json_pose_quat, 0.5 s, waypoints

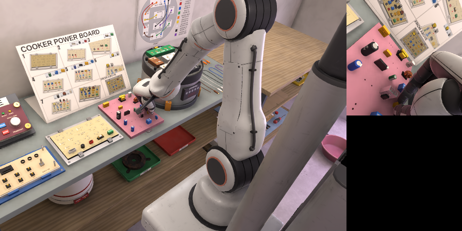R 556 -164 25, 4 -37 -93, 100 -5 6, 0, tips 22 55 177, 23 78 178, 9 62 93, -14 58 83, -30 58 75. Base. Camera -111 488 780, 49 -60 -64, -69 -71 15
{"arm": {"position": [0.556, -0.164, 0.025], "rotation": [0.149, 0.716, 0.672, -0.115], "gripper": 0.000, "thumb": [0.022, 0.055, 0.177], "index": [0.023, 0.078, 0.178], "middle": [0.009, 0.062, 0.093], "ring": [-0.014, 0.058, 0.083], "little": [-0.030, 0.058, 0.075]}, "base": [0.000, 0.000, 0.000]}

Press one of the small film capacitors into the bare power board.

{"arm": {"position": [0.556, -0.159, 0.065], "thumb": [0.023, 0.072, 0.170], "index": [0.026, 0.062, 0.172], "middle": [0.009, 0.064, 0.089], "ring": [-0.015, 0.060, 0.080], "little": [-0.031, 0.060, 0.072]}}
